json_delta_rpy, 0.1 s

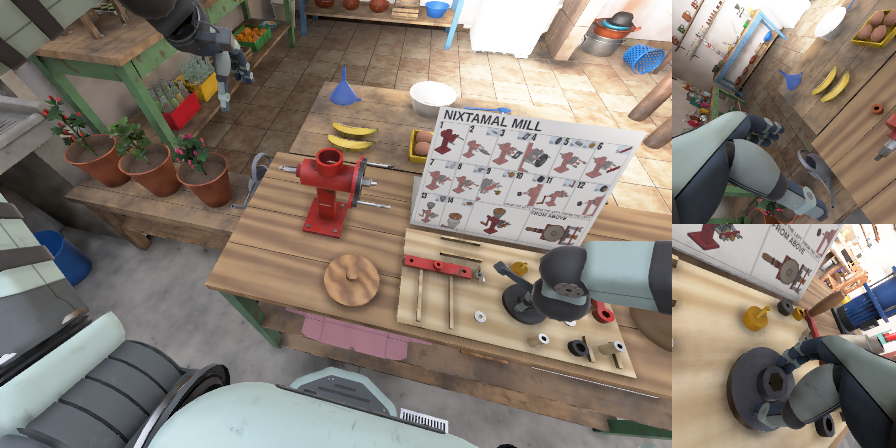R 410 -353 32, -1 0 -100, 63 -78 0, 48, tips 13 9 104, 20 69 105, 5 69 105, -8 34 55. L 556 306 346, 0 0 -100, -100 0 0, 81, tips 13 10 103, 18 -89 104, 3 -89 105, -11 -90 102. Base. Camera 124 17 607, 56 13 -82, 23 -97 0

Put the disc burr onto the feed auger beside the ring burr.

{"right": {"position": {"x": -0.3, "y": 0.1, "z": -0.3}, "grip": 0.58, "thumb": {"thumb_x": 0.0, "thumb_y": 1.6, "thumb_z": 0.0}, "index": {"index_x": 0.0, "index_y": -1.3, "index_z": 0.3}}}
